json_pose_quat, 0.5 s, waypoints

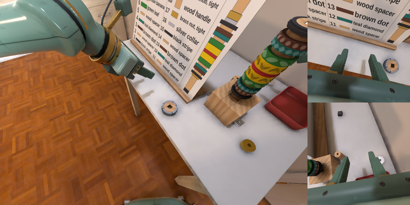R 531 -385 856, 62 31 -72, 43 -90 -1, 45. L 579 12 783, 35 -55 -76, -84 -54 0, 48. Base. Camera 306 -3 1029, 53 -2 -85, -5 -100 0
{"right": {"position": [0.531, -0.385, 0.856], "rotation": [0.087, -0.905, -0.205, -0.362], "gripper": 0.045}, "left": {"position": [0.579, 0.012, 0.783], "rotation": [0.166, 0.822, -0.451, 0.304], "gripper": 0.048}, "base": [0.000, 0.000, 0.000]}

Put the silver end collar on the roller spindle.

{"right": {"position": [0.575, -0.440, 0.751], "rotation": [0.020, -0.923, -0.044, -0.382]}, "left": {"position": [0.580, 0.012, 0.783]}}
